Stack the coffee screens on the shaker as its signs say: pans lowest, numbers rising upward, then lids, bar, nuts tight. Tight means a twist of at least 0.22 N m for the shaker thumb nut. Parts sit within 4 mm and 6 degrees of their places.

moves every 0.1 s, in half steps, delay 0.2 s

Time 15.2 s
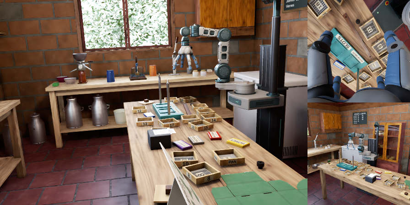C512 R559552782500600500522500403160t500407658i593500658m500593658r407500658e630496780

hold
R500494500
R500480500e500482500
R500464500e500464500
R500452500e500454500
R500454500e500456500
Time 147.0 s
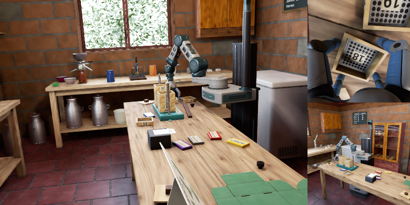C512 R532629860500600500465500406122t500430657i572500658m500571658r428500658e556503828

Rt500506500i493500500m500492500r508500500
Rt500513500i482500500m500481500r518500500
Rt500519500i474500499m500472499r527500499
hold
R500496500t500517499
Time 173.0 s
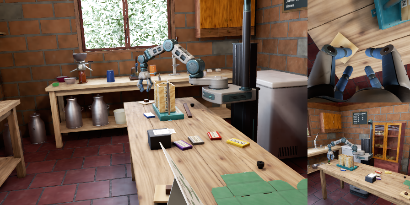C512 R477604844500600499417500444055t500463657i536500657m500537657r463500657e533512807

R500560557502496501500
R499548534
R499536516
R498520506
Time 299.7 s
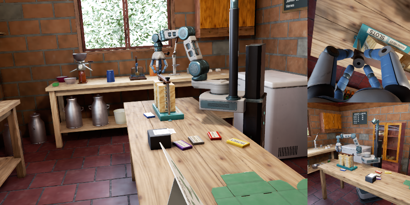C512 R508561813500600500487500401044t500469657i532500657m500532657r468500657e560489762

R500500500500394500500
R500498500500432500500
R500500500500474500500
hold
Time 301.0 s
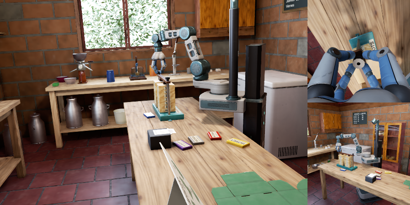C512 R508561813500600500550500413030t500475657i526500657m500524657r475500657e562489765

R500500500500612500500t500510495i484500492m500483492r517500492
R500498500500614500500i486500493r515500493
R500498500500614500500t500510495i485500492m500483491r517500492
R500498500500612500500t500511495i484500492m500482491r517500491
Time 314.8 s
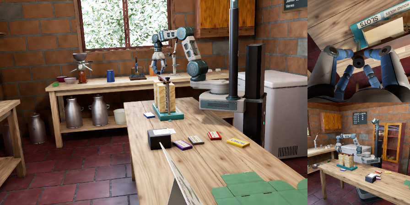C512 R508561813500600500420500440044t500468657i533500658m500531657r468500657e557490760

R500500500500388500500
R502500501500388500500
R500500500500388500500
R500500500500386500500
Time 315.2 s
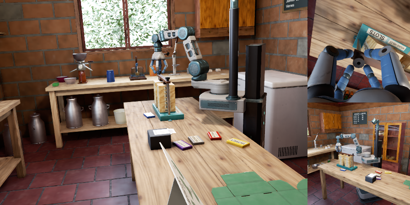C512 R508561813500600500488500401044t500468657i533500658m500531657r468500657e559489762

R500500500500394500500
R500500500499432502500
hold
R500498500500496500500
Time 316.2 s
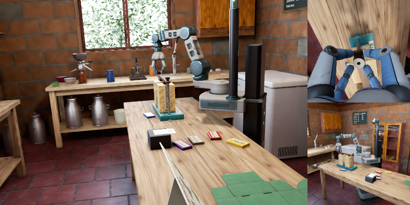C512 R508561813500600500564500423044t500468657i533500658m500531657r468500657e562489765

R500502500500520500500t500503500i495500500m500496500r504500500
R500500500500544500500i495500500
R500500500500578500500t500503499i496500498m500495498r505500498e490500486
R500500500500602500500t500507497i491500496m500489495r511500495
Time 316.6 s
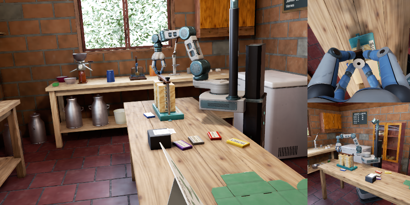C512 R508562813500600500558500419030t500475658i527500658m500525658r475500658e561489765

R500500500500612500500t500508495i490500494m500486493r514500493
R500498500500614500500t500507497i492500496m500490495r510500495
R500498500500614500500
R500498500500612500500t500509496i489500495m500486493r513500493
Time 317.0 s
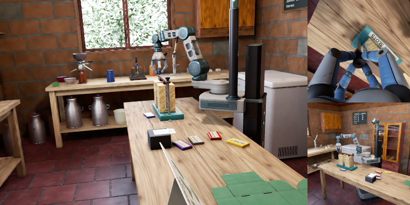C512 R508562813500600500497500400026t500477657i523500656m500523657r478500657e559489763

R500498500500612500500t500510495i487500494m500484492r516500492
R500498500500614500500r515500493
R501496498500614500500t500510495i486500493m500483492r516500492
R501496498500612500500t500511495i485500493m500482491r517500492
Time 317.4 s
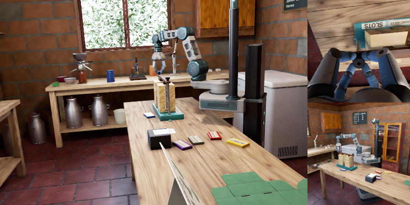C512 R508562813499600500425500434026t500478657i523500656m500522657r478500656e557490761

R500496500498612499500i484500492m500481490r518500491
R500496500498614499500t500512494
R500496500500614500500
R501496498500612500500
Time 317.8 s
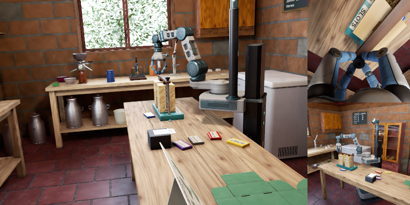C512 R508562813500600500400500509025t500478656i523500656m500522657r478500657e556490759

R500496500500612500500
R500496500500614500500e487506487
R500496500500614500500t500513494i483500492m500480490r519500490
R498496499500612500500
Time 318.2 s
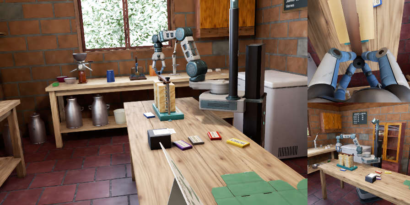C512 R508562813500600500438500578025t500478656i523500656m500522657r479500656e554491758

R498496499500612500500
R498496499500614500500
R500496500500614500500
R500496500502612501500
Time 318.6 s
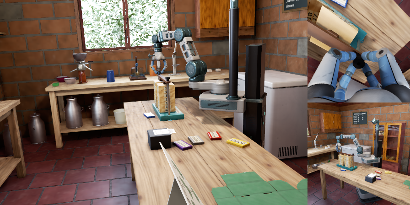C512 R508562813500600500514500599025t500478656i523500656m500522657r478500657e552492756

R500496500502612501500
R500496500500614500500
R500496500499614502500t500512495i484500493
R500496500500614500500
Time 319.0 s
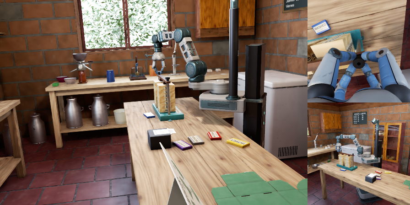C512 R508562813500600500582500558025t500478656i523500656m500522657r478500656e551493755

R500496500500612500500
R499496502500612500500i485500492m501481490r518500491
R500496500500614500500t500511495i486500493m501482491r517500492
R500496500500590500500t500510495i487500493m501483491r516500492
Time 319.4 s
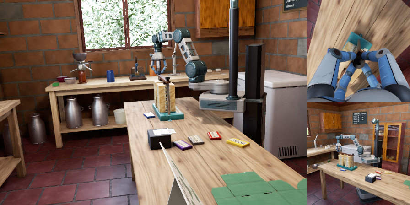C512 R508562813500600500598500480025t500478657i523500656m500522657r478500657e550494754

R500496500500546500500i488500494m501483492
Rm501484492
Rt500506498i493500497m501489495r510500496
Rt500507497i491500496m501487494r512500495
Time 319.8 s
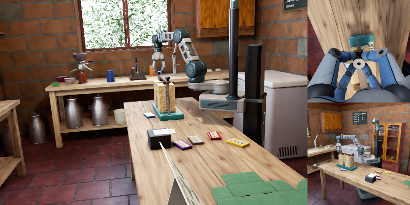C512 R508562813500600500569500428025t500478656i523500656m500522657r478500657e549494754

Rt500506497i492500497m501489495r510500496
R500496500502498501500t500502499i497500499m500496499r504500499
R502496501502494501500t500499500i501500500m500501500r499500500
R502496501500486500500t500497500i503500500m500503500r497500500
R500498500500472500500t500495499i505500499m500505499r495500499
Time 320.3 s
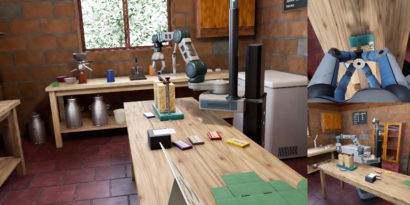C512 R508562813500600500569500428027t500477657i524500656m500523657r478500657e549494754

R500500500500440500500t500492500i507500500m500508499r492500499
R500500500500408500500t500494501i505500501m500506500r493500500
R500500500500390500500
R502500501500386500500i502500501m500502501e499502502
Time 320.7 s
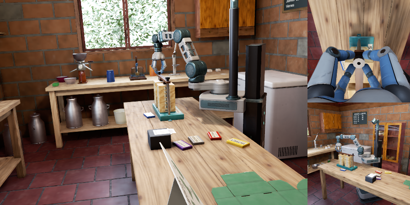C512 R508561813500600500584501446037t500472656i528500656m500528657r473500657e550494754

R500500500500388500500
R501500498501388498500
R500500500501388498500
R500500500500386500500
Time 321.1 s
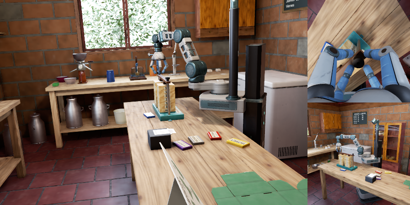C512 R508561813499600500598501522044t500468658i531500657m500532657r468500657e550494754

R500500500500386500500
R502500501500388500500
R500500500500388500500
R500500500500388500500
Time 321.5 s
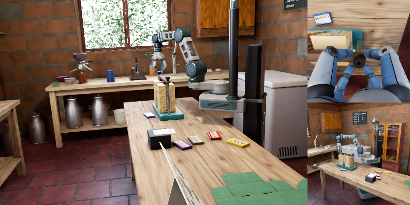C512 R508562813500600500551500586045t500468658i532500657m500532658r468500657e551493755

R500500500500388500500
R500500500500388500500
R500500500500386500500
R500500500500386500500
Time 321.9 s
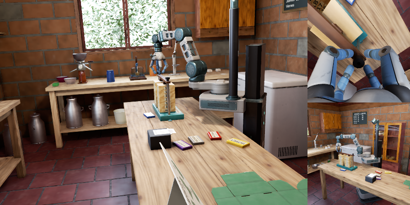C512 R508562813500600500473500596045t500468658i532500657m500532658r468500657e553491756

R500500500500388500500
R500498500500388500500
R500498500501388498500
R500500500501388498500
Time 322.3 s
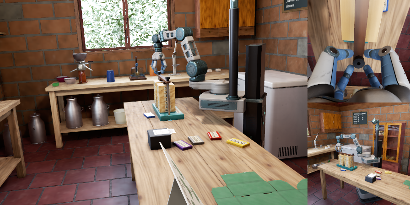C512 R508562813499600500411500546045t500468658i532500657m500532658r468500657e555491758

R500500500500388500500
R501500503500386500500
R502500501500386500500
R500500500500388500500e507498504
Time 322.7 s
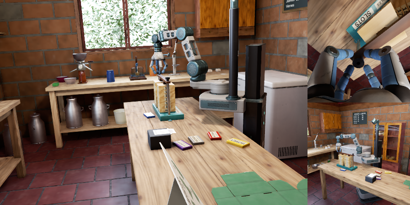C512 R508562813500600500405500468045t500468658i532500657m500532658r468500657e556490760

R500500500500388500500
R500500500500388500500
R500500500500388500500
R500500500500388500500
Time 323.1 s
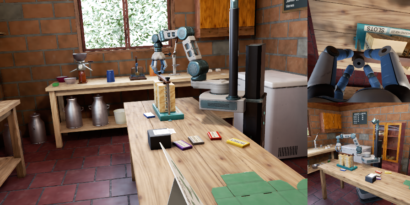C512 R508562813500600500458500409045t500468658i532500657m500532658r468500657e558490761

R500500500500386500500
R500500500500394500500
R500498500499432502500
hold
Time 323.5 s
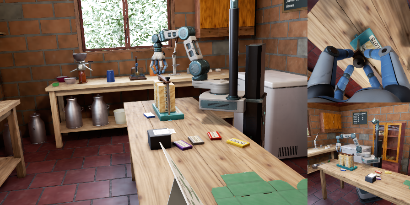C512 R508562813500600500537500407045t500468658i532500657m500532658r468500657e560489764

R500500500500496500500
hold
hold
hold
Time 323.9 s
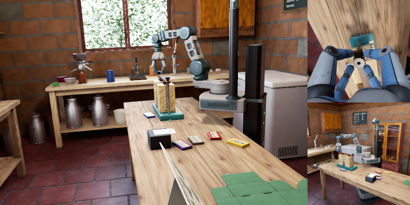C512 R508561813500600500563500423045t500468658i532500657m500532658r468500657e561489765

R500500500500504500500t500505500i495500500m500495500r509500500
R500502500500506500500
R500502500500514500500t500505500m500495500r504500500
R500500500500528500500t500505500i495500500m500495500r504500500
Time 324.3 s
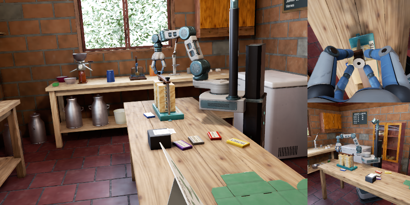C512 R508562813500600500563500422043t500469658i531500657m500531658r469500657e561489765

R500500500500560500500t500504500i495500500m500495500
R500500500500592500500t500502499i497500499m500496499r504500499
R500500500500608500500t500508497i488500495m500488495r513500495
R500500500500612500500t500508496i488500494m500487494r513500494e487502483
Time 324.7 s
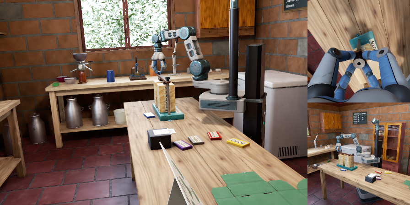C512 R508562813500600500543500410030t500476658i525500657m500525658r476500657e561489764

R500500500500614500500t500509496i487500494m500486493r514500493
R500498500500614500500i487500494r514500493
R500498500500612500500
R501498498500612500500t500509496i485500493m500486493r515500493
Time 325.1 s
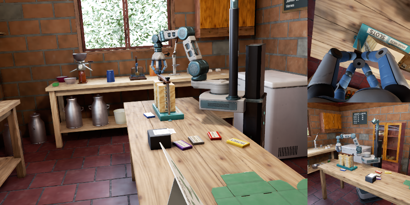C512 R508562813500600500466500406026t500478657i523500657m500523657r478500657e558490762

R501498498500614500500t500509496m500485493r515500493
R500498500500614500500i485500493
R500498500500616500500t500510496r516500493
R500498500498616499500
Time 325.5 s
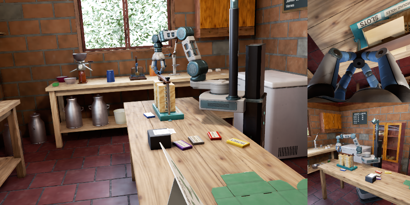C512 R508562813500600500409500458025t500478656i523500656m500522656r479500656e556490760

R501498498498616499500
R501500498500616500500
R501500498500616500500t500509496i486500493m500487494r514500493
R497500497500616500500t500508496i485500493r512500494
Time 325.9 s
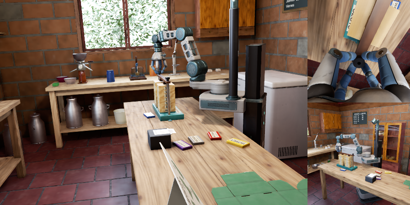C512 R508562813500600500407500536025t500478657i523500657m500522656r479500657e555491758

R498500499500616500500t500507497i488500494m501489495r512500494
R498500499500616500500i488500495m501489495r512500494
R498500499500616500500i487500494m501489495
R500500500500616500500m501488495r513500494
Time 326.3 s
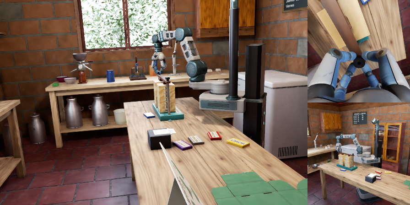C512 R508562813500600500462500593025t500478657i523500656m500522656r479500657e553491757

R498500499502616501500
R498500499500614500500
R500500500500616500500
R499500502500608500500
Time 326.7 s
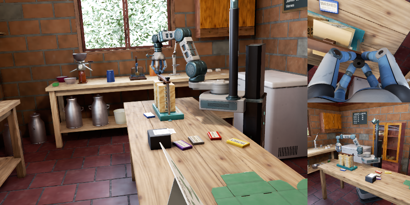C512 R508562813500600500541500591025t500478657i523500656m500522657r478500657e552492756

R500500500500570500500i489500496m501489495
R501500503500530500500
hold
Rt500507497m501489495r513500494
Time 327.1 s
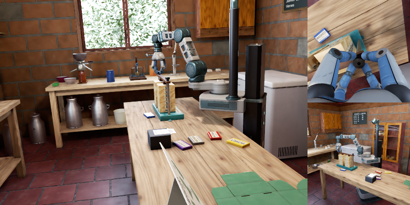C512 R508562813500600500589500545026t500478657i523500656m500523657r478500657e551493755

Rt500506497i490500495m501489495
R501500503502510501500t500511495i482500491m501482491r520500490
R501500503500522500500t500517491i474500485m501473485r528500483
R500500500500544500500t500519490i472500484m501472484r530500481
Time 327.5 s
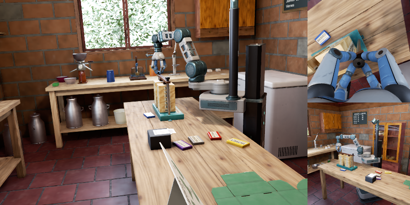C512 R508562813500600500591500542026t500478657i522500656m500522657r478500657e551493755

R499500502500570500500m501472483
R502500501500588500500i472500483m501472483r530500481
R500500500500594500500t500519490m501471482r531500480
R500500500500596500500i471499482m501471482
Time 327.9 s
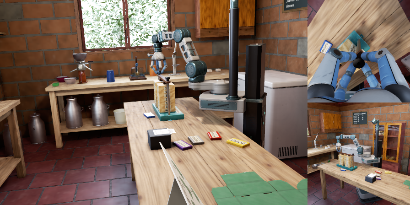C512 R508562813500600500600500509024t500479656i522500656m500521656r479500657e550493755

R500500500500598500500m501470482
R500500500500578500500
R504500501500544500500i469499481m501468480
hold
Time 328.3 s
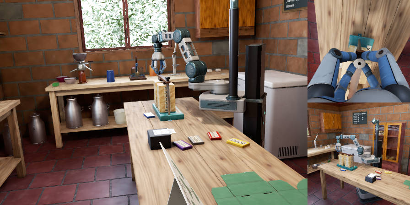C512 R508562813500600500586500448024t500480656i523500656m500523657r480500656e550494754

Rm501469481
hold
Rt500514493i476500487m501476487r524500487
R502498501t500505498i492500496m500492496r508500496
Rt500499500i501500500m500501500r499500500
R502496501t500497500i503500500m500503500r497500500
R502494501500504500500t500495500i505500500m500505500r496500500
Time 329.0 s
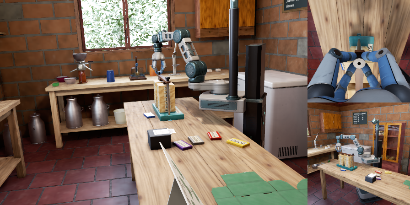C512 R508562813500600500580500440024t500479656i523500656m500522657r480500656e550494754

R502486501t500483500i517500500m500517500r482500500
R500472500t500482501i515500501r479500500
R498452499t500488501i511500501m500512500r486500500
R500436500r495500500e493506502
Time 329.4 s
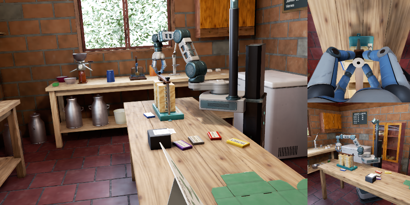C512 R508560813500600500579500438038t500472656i529500657m500529657r473500657e550494754

R500430500
R499432497
R500448500
R501468503
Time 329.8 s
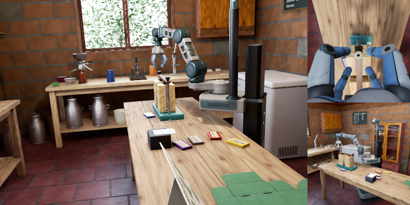C512 R508548813500600500579500438062t500459657i540500657m500540657r459500657e549494755

R500486500
hold
hold
hold
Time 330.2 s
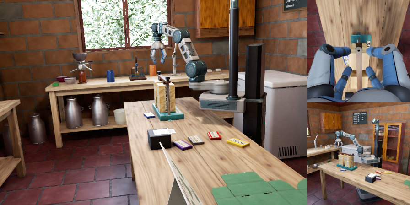C512 R508541813500600500579500438062t500459657i540500657m500540657r459500657e549495757

hold
hold
hold
hold
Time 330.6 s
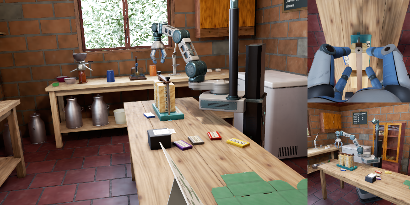C512 R508541813500600500579500438062t500459657i540500657m500540657r459500657e549495757

hold
hold
hold
hold
